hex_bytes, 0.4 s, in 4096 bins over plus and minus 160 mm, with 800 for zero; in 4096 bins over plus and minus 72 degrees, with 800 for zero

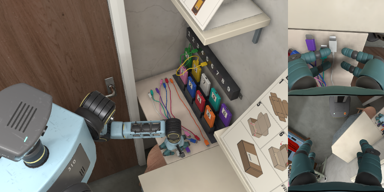R -129 675 121, 0 100 0, 49 0 87, 112, tips 19 -66 131, 19 66 131, -19 66 131, -19 -66 131. L 68 1242 606, 5 100 6, -93 7 -37, 20, tips 19 19 109, 19 -18 108, -19 -19 109, -19 19 109. Base. Camera 1240, -5 80 60, 100 6 0

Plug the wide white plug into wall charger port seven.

80080180080080080000080080080080080080080080080080080080080C87D86C7B38557FDDAE8007BE7FF80082680D8008427FE8007BE7FE800800800
